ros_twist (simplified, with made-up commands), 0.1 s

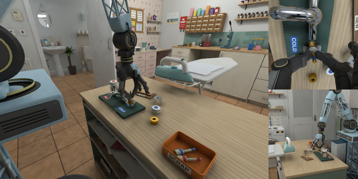R 504 20 91, 9 0 -100, 100 -4 9, 3, tips 0 -14 175, 30 94 177, 0 12 177, -30 95 176. Camera 129 -455 386, 59 70 -40, 76 -65 -1

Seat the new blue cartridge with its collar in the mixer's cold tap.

twist: {linear: {x: 0.000, y: 0.000, z: 0.000}, angular: {x: 0.00, y: 0.00, z: 0.00}}
gripper: {position: 0.120}
thumb: {thumb_x: 0.000, thumb_y: -0.214, thumb_z: -0.036}
index: {index_x: 0.000, index_y: 0.000, index_z: 0.000}
middle: {middle_x: 0.000, middle_y: 0.261, middle_z: -0.018}
ring: {ring_x: 0.000, ring_y: -0.012, ring_z: -0.002}
